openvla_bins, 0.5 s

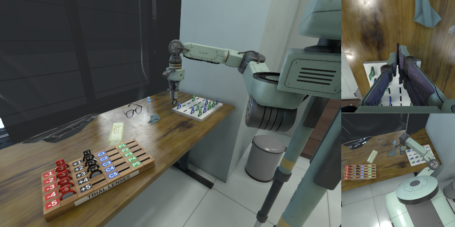R 22 -99 874, -2 89 45, -74 -32 60, 3. Base. Camera 451, 2 -90 -44

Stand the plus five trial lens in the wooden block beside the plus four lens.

84 165 50 127 139 135 0 128 128 128
